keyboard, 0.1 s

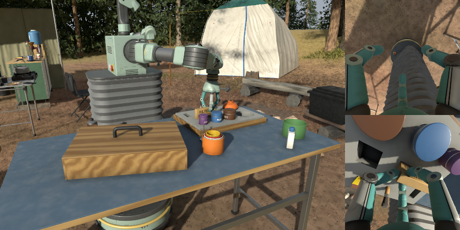R 194 379 1240, -5 100 -3, -90 -6 -42, 19, tips 0 -15 145, 16 9 146, -16 9 146. L -165 221 1910, 0 100 0, 99 0 12, 85, tips 0 51 147, 44 -26 146, -44 -25 147. Base. Camera 462, -1 32 95, 100 2 0

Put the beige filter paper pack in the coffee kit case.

R> r2 z2 thumb 0 -1 0 middle -1 1 0
